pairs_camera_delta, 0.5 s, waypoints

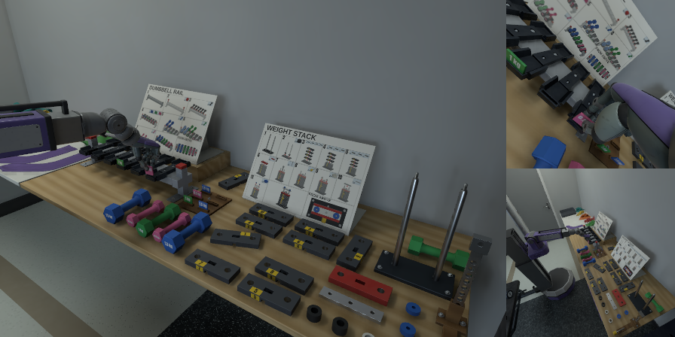R -379 -8 1200, 7 92 39, 49 -38 79, 0, tips 15 39 122, 23 54 121, 6 53 123, -8 28 65, -17 31 56. Base. Camera 630, 2 -91 -41

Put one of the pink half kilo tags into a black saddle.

position x=+4 y=+5 z=+5 rotation rx=+0.0 ry=+0.0 rz=+0.1 thumb thumb_x=+1 thumb_y=+10 thumb_z=-4 index index_x=-1 index_y=-5 index_z=-2 middle middle_x=-1 middle_y=-5 middle_z=-3 ring ring_x=+0 ring_y=+0 ring_z=-2 little little_x=+0 little_y=+0 little_z=+1 | base forward=+0 left=+0 turn_left=+0.0
